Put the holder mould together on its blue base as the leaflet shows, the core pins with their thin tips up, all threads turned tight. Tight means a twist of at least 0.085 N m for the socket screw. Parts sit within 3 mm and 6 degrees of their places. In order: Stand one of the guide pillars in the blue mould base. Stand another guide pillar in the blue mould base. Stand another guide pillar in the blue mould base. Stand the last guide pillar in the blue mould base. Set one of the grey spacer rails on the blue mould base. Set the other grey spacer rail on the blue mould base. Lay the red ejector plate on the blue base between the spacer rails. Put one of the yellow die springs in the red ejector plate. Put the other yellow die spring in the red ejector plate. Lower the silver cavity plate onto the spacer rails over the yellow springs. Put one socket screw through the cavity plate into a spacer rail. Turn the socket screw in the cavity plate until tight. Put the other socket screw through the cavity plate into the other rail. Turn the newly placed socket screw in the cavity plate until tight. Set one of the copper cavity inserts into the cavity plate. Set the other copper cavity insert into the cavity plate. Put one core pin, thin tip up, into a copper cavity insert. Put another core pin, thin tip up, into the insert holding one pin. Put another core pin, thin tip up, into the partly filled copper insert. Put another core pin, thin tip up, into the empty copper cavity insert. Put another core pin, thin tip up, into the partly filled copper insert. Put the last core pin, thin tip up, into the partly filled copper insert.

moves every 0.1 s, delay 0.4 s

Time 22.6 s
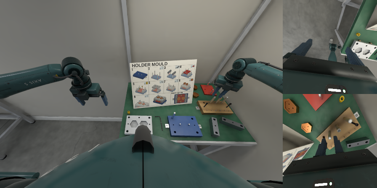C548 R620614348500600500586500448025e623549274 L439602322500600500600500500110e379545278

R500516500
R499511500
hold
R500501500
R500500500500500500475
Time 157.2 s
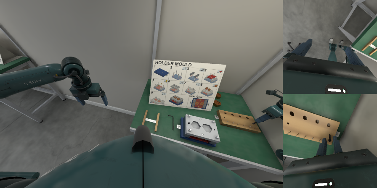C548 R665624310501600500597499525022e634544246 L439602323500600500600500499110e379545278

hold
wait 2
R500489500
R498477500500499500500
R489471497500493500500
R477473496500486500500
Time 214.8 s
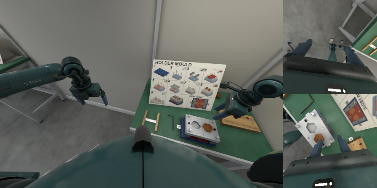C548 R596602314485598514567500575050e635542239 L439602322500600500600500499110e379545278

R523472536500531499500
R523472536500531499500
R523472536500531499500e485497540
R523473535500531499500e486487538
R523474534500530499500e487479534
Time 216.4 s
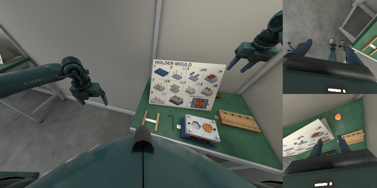C548 R621570354508598519593500463050e621551277 L439602323500600500600500499110e379545278

B501499500
B504494500
B509486500
B514478499
R502502501 B517472499
B519469499
B520469499
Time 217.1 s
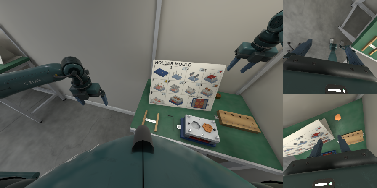C548 R622570354508598520593500463050e623551278 L439602323500600500600500500110e380545279

B518471499
B514477500
B510484500
B505492500
hold
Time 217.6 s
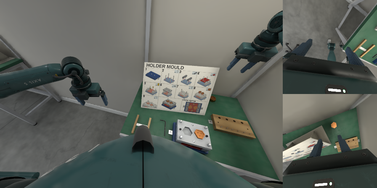C548 R622571354508598519593500463050e622551278 L439602322500600500600500500110e380545279

hold
hold
hold
hold
hold
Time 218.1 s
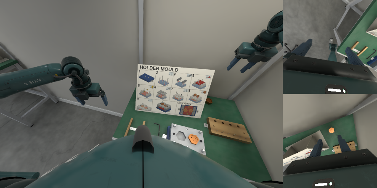C548 R622571354508598519593500464050e621551277 L439602322500600500600500500110e379545278

R500520500
R500542501500500500503
R500554501
R499555501500500500504
R499556501
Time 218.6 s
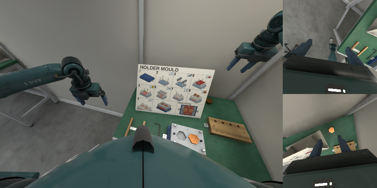C548 R622571354508598520593500464050e621552276 L439602323500600500600500500110e379545278

R499557502
R500556502
R500556501500499500504
R500552501
R499546501
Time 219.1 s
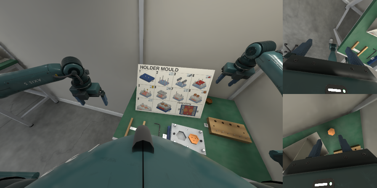C548 R622600355508598519593500463055e621563271 L439602323500600500600500499110e379545278

R499527500
R499509500
hold
hold
R500500500
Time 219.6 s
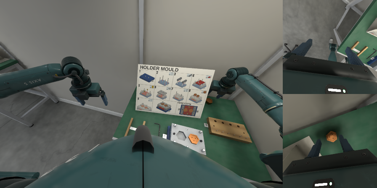C548 R621627355507598519593500464059e618571270 L439602322500600500600500500110e379545278

hold
R500500499e503496499
hold
R500499500
hold
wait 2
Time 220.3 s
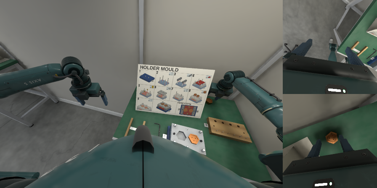C548 R621628355508598519593500464059e619570270 L439602322500600500600500500110e379545278

R502506499493501503500
R502512498486501505500
R501516498487501505500
R501516498490501504500
R501511498
hold
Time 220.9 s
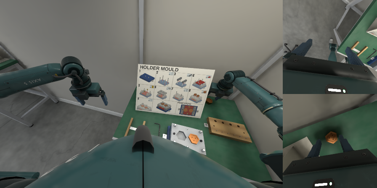C548 R622629355505599512593500463059e615570275 L439602323500600500600500499110e379545278

R500501500
R500500500500500500500
R500501500500500500460
R500500500500500500460
R500500500500500500460
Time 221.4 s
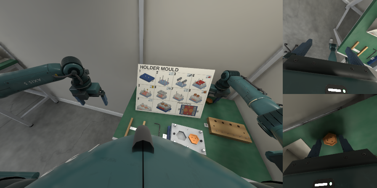C548 R622635354500600500593500463059e610571281 L439602323500600500600500499110e379545278

R500500500500500500460
R500500501500500500490
R500500501500500500490
R500500501500500500490
hold
